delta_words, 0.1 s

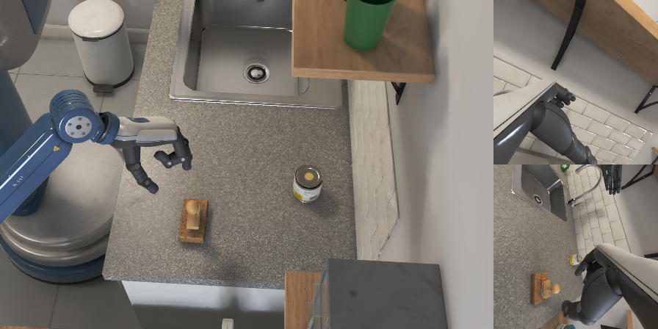R -151 1112 683, 32 88 -35, 76 -1 65, 45, tips 22 21 175, 21 112 176, 9 62 105, -14 57 94, -30 55 84. L 128 941 1124, 34 32 -88, -93 24 -28, 136, tips 21 15 175, 30 -148 177, 6 -149 178, -18 -150 173, -40 -147 146. Camera 1327, 2 84 54, 100 -2 0

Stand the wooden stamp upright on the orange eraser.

R left 19 up 12 away 8 tipleft 1 close 1t500500500i500500499m500500499r500501499l500500500 L right 0 tipaway 0
